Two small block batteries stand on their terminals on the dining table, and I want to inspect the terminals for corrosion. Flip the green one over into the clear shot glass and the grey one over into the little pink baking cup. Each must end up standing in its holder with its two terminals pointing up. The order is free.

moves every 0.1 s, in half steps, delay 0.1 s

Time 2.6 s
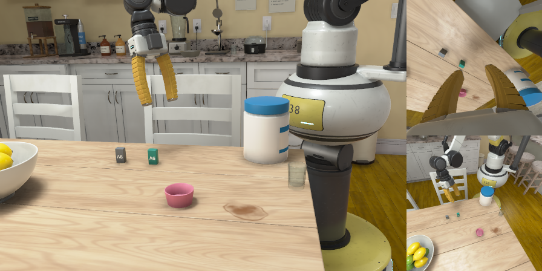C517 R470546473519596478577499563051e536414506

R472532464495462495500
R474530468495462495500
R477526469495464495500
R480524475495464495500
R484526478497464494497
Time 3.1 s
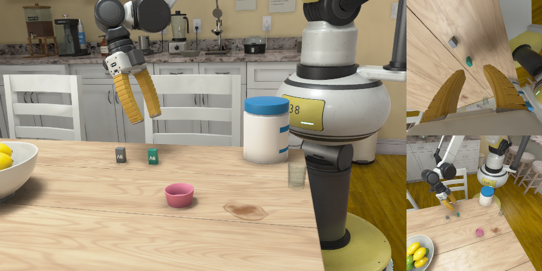C517 R463554464531593482551500586047e523428499

R487524480497466494500
R489522484497468494500
R494524487499474496500
R498530488500484498500
R501524494500492500500
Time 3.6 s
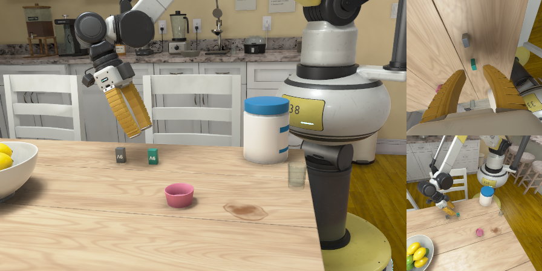C517 R460560459539591491524500597045e516439493

R500510498
hold
R500500500
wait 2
R502502500
R508518499
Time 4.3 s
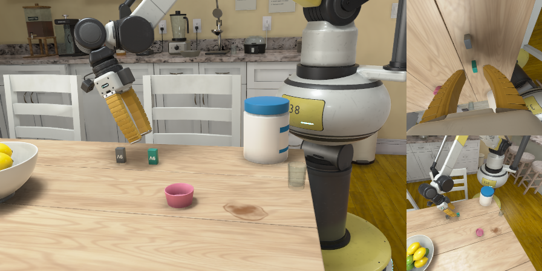C517 R460563458539592492522500598045e515442492

R514534498
R516544497
R518544497500500498484
R516538497
R512528498500500500500
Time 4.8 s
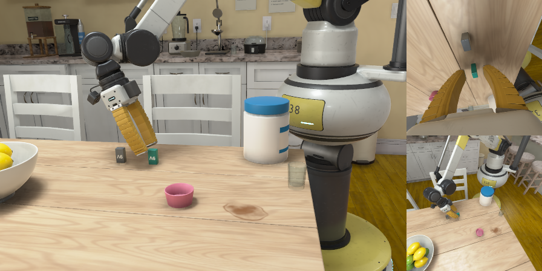C517 R464572458540591491522500598045e513446491

R508516499
R502504500
hold
R500500500500500500470
R500500500
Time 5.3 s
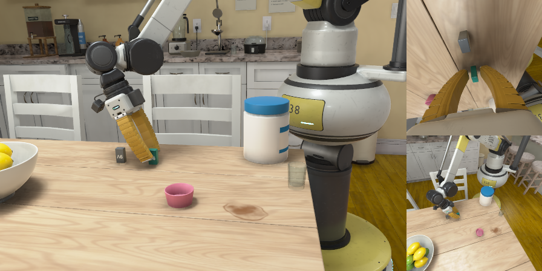C517 R465575457540591491522500598030e512448490

hold
hold
hold
hold
R503490495501500508500
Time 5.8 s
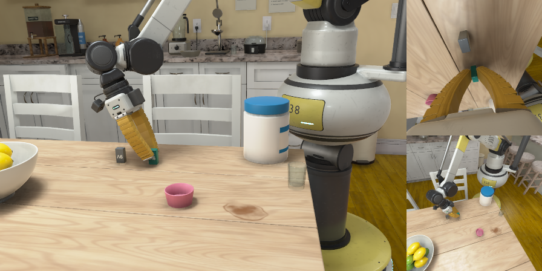C517 R465575457540591491522500598012e512448490

R508480489503500516500
R515478481507502527500
R516482477508504535500
R523484470508502537500
R532484460508502537500
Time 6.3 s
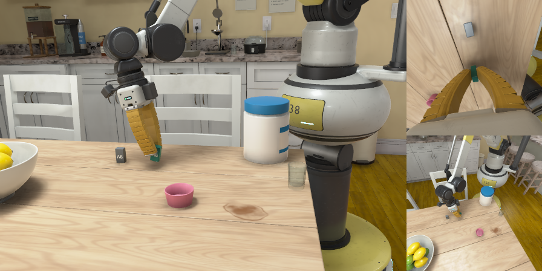C517 R468571453519598496523500597011e520437487

R539488451508504537500
R542490446508504537500
R547492440508502537500
R552494435510502537500
R556498432510504537500
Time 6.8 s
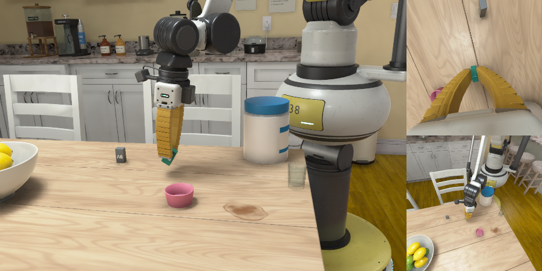C517 R479568438484599504526500597011e536426476

R557500430508504535500
R559502425510502537500
R557504428510502535500
R555506430510504535500
R554506434510504535500
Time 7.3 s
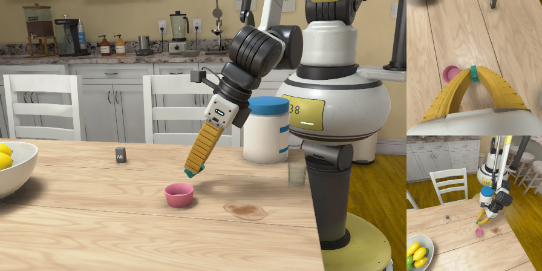C517 R495568419452586515529500596011e552430457

R552508437512502537500
R547510442512502537500
R542512446512504537500
R537512453512504537500
R530512463512504535500
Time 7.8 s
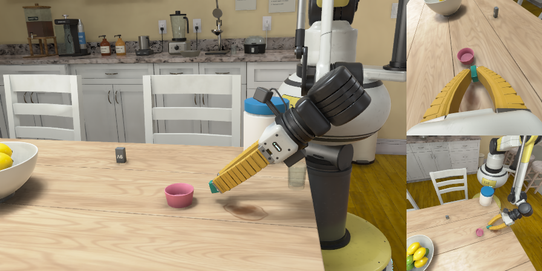C517 R507571403427563525532500595011e568446439

R525510469511504533500
R517512479509502527500
R514514484505500519500
R507510491504500510500
R502504498
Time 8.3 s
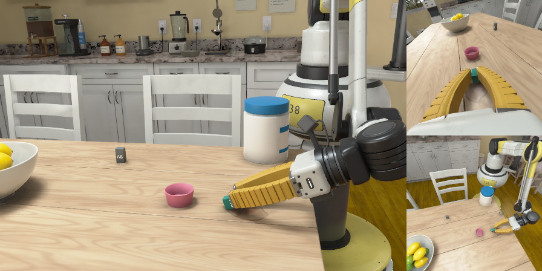C517 R513574396414541531534500594011e577465429

hold
hold
R500506500
R500512500500500500526
R500512500
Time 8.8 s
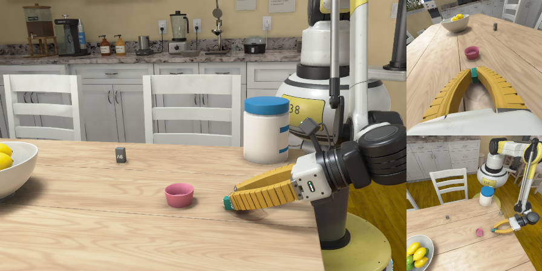C517 R513575396414541531534500594012e577467429

R498508500
hold
hold
hold
hold
hold
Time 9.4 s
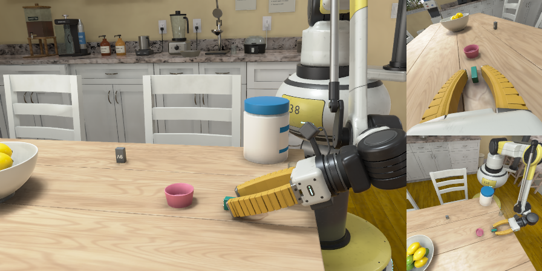C517 R513576396414541531534500594035e577468429

R500500500496500488500
R498500500492500477500
R494498503489500469500
R494500503488500465500
R496500501488500465500
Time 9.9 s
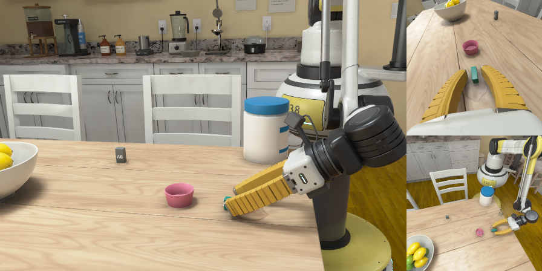C517 R512576396423557528534500594035e574460431

R496500501488500465500
R496500503488500463500
R496500503486500464500
R498500500486500466500
R498500500488500465500
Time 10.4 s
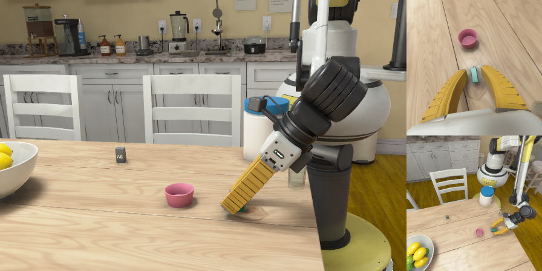C517 R511576397445581520535500594035e566446440

R496500501488500463500
R494502503488500465500
R496500503488500465500
R496500501486500466500
R496500501486500466500
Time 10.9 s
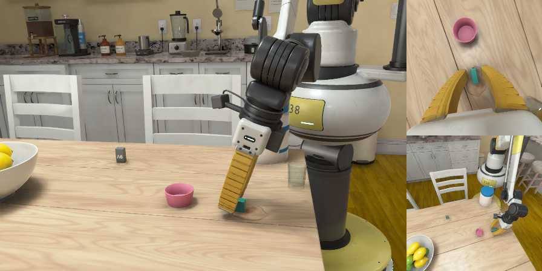C517 R510576397474596510535499594035e557438448

R496502501488500465500
R496502503488500463500
R498502502486500464500
R498502502486500466500
R496502501488500465500
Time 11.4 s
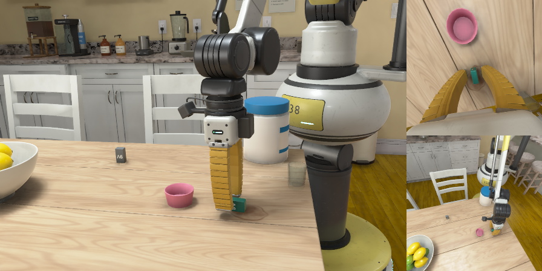C517 R510576397506600498535500594035e547437455

R496502501488500465500
R496502501488500465500
R498502500488500465500
R496502503488500463500
R496502503488500465500
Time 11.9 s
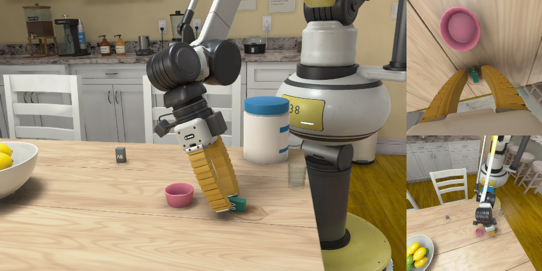C517 R509577397537592486535500594035e536444458

R496502501488500465500
R496502501489500469500
R496500503492500477500
R498500502496500487500
hold
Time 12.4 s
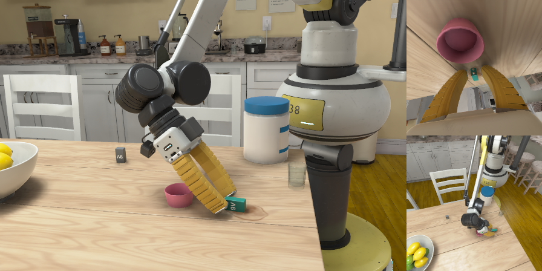C517 R508577398559577478534500594035e526455461

hold
hold
R502500498500500500493
R501500496500500500464
hold
hold
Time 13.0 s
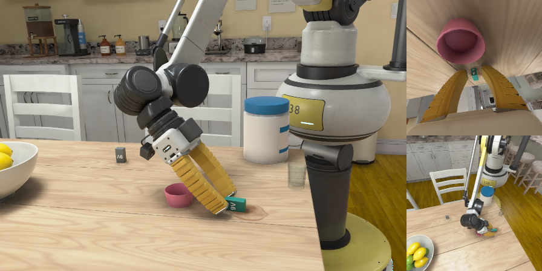C517 R508577398560577478534500594033e525457461

hold
R502502500
hold
hold
hold
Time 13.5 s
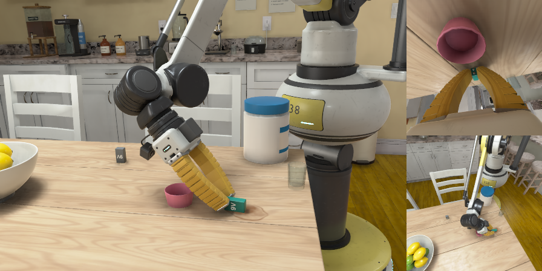C517 R508577398560577478534500594012e525457461

R502488502501500504500
R507476503504502512500
R511472504508502521500
R511476506511504529500
R513480508511504533500
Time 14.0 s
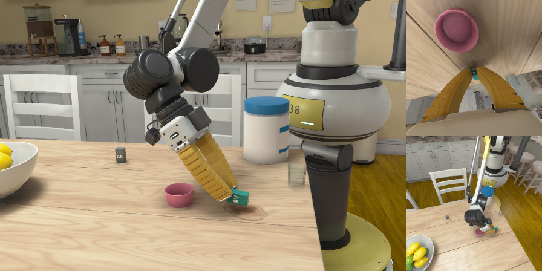C517 R509572398551584481536500593011e529449461

R520480511512504535500
R527480514514504534500
R529478515514504534500
R533478517514504534500
R535478518516504534500
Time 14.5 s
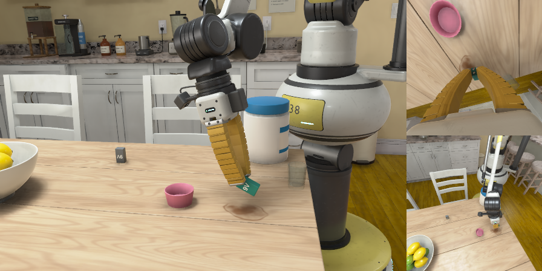C517 R516567402522597490540500592011e544431462

R540478520515502532500
R542480521515502532500
R542480521513504532500
R544480521516504534500
R544480521515504532500
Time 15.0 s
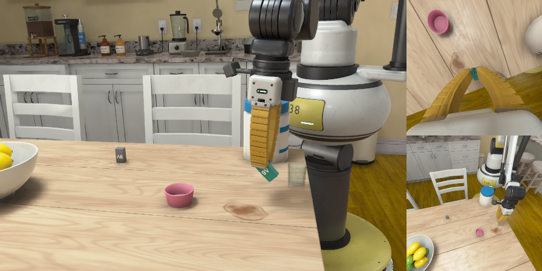C517 R527561407491599504542500591011e561421462

R542482521515504532500
R542482521515504532500
R539484518517504532500
R535486518517504532500
R531488515517504532500
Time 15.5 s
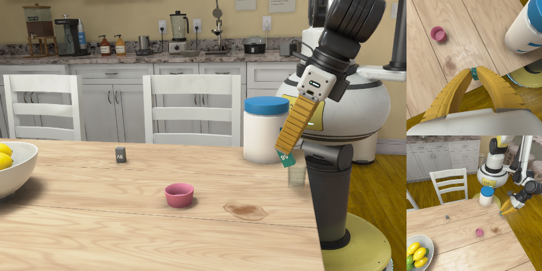C517 R538556412462590519545500589011e576418459

R529492514517506532500
R526494512517506532500
R520496511517504530500
R516500510517504528500
R513508508513504520500
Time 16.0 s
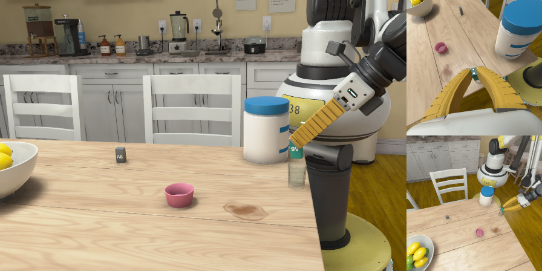C517 R545554416439572534549500587011e587426450

R509512505508502513500
R505508503503502508500
hold
hold
hold
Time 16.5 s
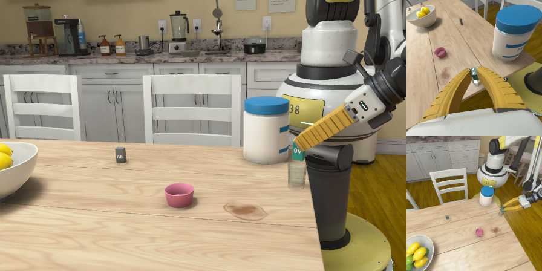C517 R547556417433564539550500586011e591433444

R498512500
R498524502498500500500
R498530502
R500530500498500500500
R500526500
R500522500500500500518
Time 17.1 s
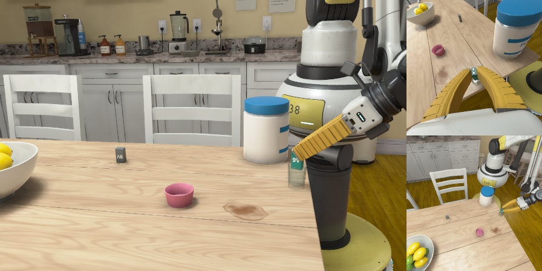C517 R547562417433564538550502586011e591437441

R500512500
hold
hold
hold
hold
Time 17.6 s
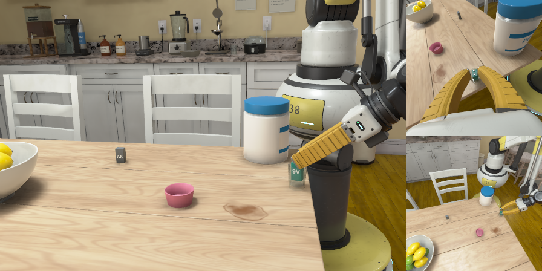C517 R547565417433564538550502586026e591440439

hold
hold
R498480500497498496500
R492462501494496491500
R477460510489494482500
R458470515485492472500
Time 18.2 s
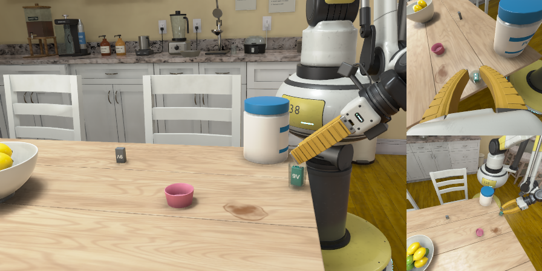C517 R546561418435567536549502587027e590434442

R435478525485492468500
R416480532484490466500
R407486538485490468500
R401490541487492472503
R399496539488492476500
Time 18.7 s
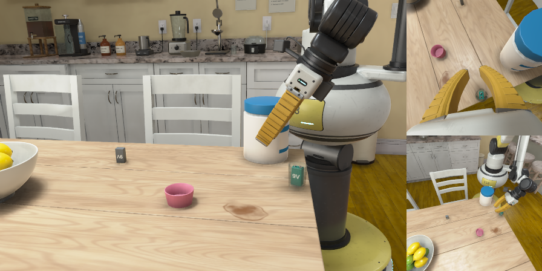C517 R528555425455587521543501590027e573417461

R397498541488492478505
R398498543490492479500
R399498541492494479503
R399500539492494479500
R399502541493494481500
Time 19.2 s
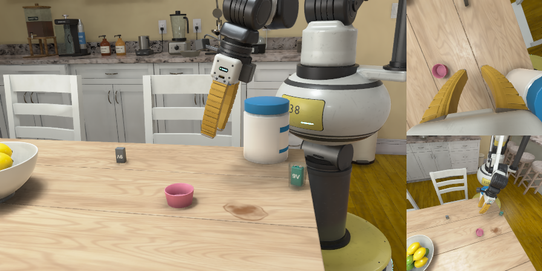C517 R501554436475596510538500593036e556413477

R399502541493494481500
R399502541492494479505
R397504541492494479500
R401506541492494479500
R399506541492494475500
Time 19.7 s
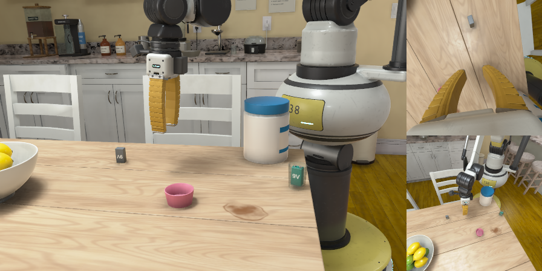C517 R474554448495600501532500595041e539418486

R399508541493494473503
R405508540493492471500
R413510537493492471500
R428514530493494469500
R445518523493494471500
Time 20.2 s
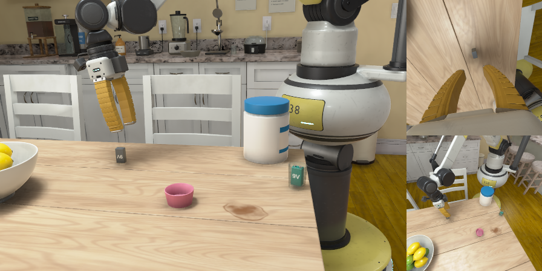C517 R448556459523597494526500597045e518436493

R464524516494494479500
R482526511496496488500
R492516503
R496506501500500498500
R500502500
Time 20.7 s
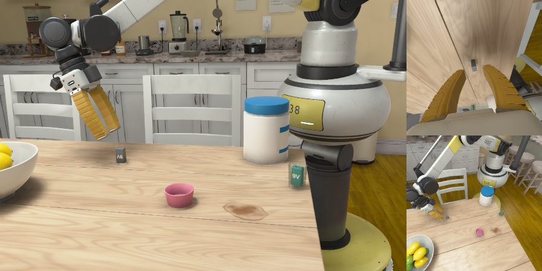C517 R439561463540591491522500598045e507455495

hold
R502502500
R508518499
R513536496
R517546495
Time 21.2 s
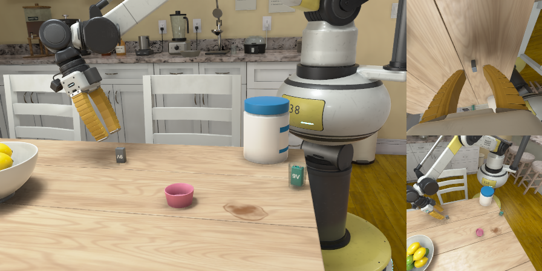C517 R440563463540591491522500598045e507456495

R517548495500500500483
R515540495
R512530496
R508516499
hold
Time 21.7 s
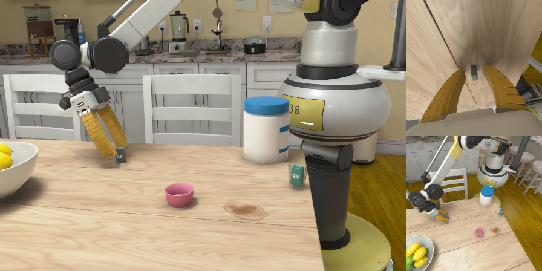C517 R444574462540591491522500598045e506460494

hold
R500500500500500500470
hold
hold
hold
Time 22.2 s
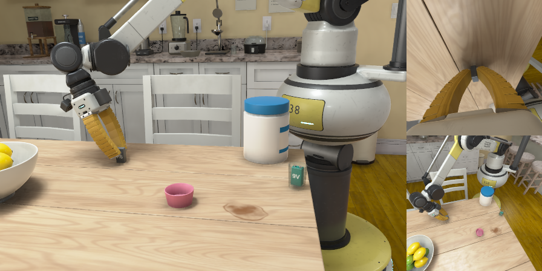C517 R444575462540591491522500598012e506461494

hold
hold
R500494498503502508500
R498486498505504515500
R499484496506506525500
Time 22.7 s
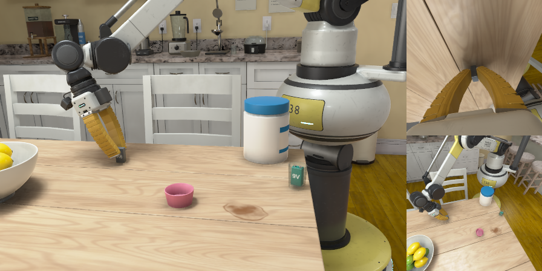C517 R444574462537593492523500597011e506459493

R499488494507508531500
R499492492508508533500
R498494490510508535500
R498496490510508535500
R500496486509508533500
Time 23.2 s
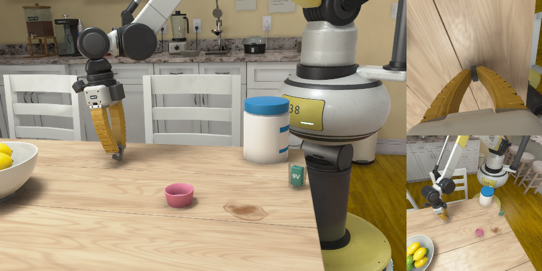C517 R443572460508600498530500595011e514444491

R500498486511508533500
R501500484511508533500
R501500482512508535500
R501500482514510534500
R501500482513510532500
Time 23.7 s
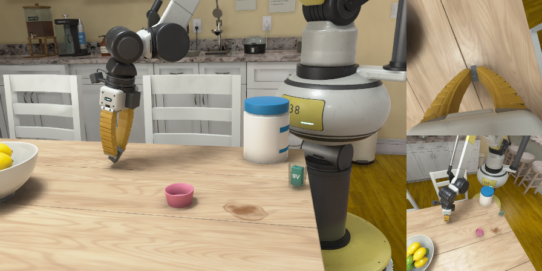C517 R443571455477597509537500593011e522437484

R499502482513508532500
R499502482515508532500
R501502482515508530500
R503502481515510532500
R501502484515510532500
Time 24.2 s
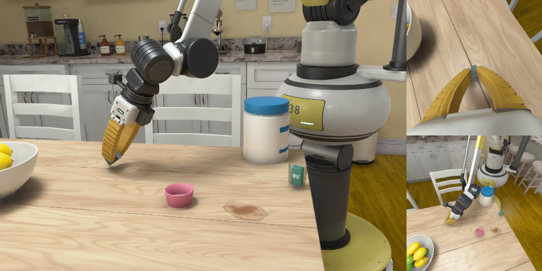C517 R443572451452584524545500589011e526439473

R501502484517508532500
R502502486517508530500
R502502488517510530500
R500504490519510529500
R501502492519508529500
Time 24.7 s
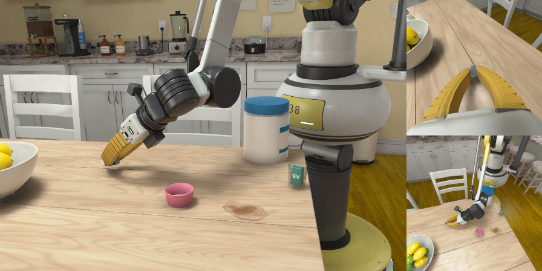C517 R444572447433562541552500585011e529451461

R501502492519508529500
R501506494514508524500
R499508496511506516500
hold
hold
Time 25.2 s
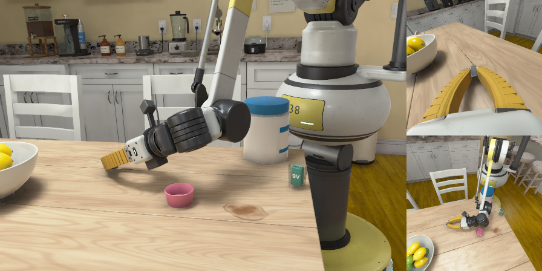C517 R444574445425541552557500582011e530466452

R500500500500500500500
hold
R500502500
R500512500498500500500
R500520500496500499526
R500516500
